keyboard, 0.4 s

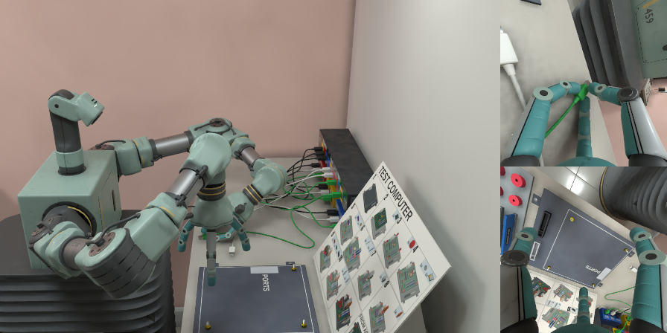R -81 641 959, 0 100 0, -2 0 100, 142, tips 0 -82 147, 71 41 147, -71 41 147. L -119 789 1298, -75 59 -29, -55 -81 -21, 15, tips 0 17 145, 14 -6 144, -14 -6 144. Base. Camera 805, 0 41 91, 100 0 0

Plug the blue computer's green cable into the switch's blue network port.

L> f1 x15 thumb 0 -12 -7 index -16 9 -12 middle 16 9 -12
